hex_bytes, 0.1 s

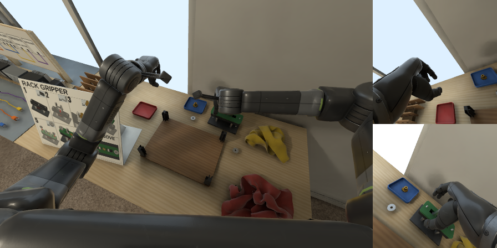R 133 487 434, -2 98 18, 21 -17 96, 69, tips 15 5 124, 24 88 125, 6 88 126, -10 40 66, -22 39 60. L -111 366 457, 8 93 35, -14 36 -92, 13, tips 15 -27 124, 15 -66 125, 6 -44 74, -10 -40 66, -21 -39 60. Base. Head 2 55. Camera 624, 0 83 56, 100 0 0

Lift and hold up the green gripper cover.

71C82B7FC8687B48CF488800800800800800800800800800800800800800800800800800800800800800DCA800800800800800800800800800800800800800800800800800800800800
